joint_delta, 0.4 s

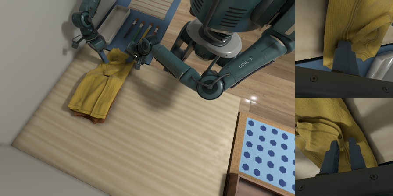R joints 47 71 -62 97 -85 69 25, 423 -336 37, 3 36 -93, -10 -93 -36, 18. L joints 58 -10 -94 85 -139 59 -59, 332 -253 23, 20 -53 -83, 28 -77 56, 0. Torso joints 399. Base. Camera 631 146 684, -29 -25 -93, -68 74 1

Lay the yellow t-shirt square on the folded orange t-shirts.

R534511507515478564489501 B500500500
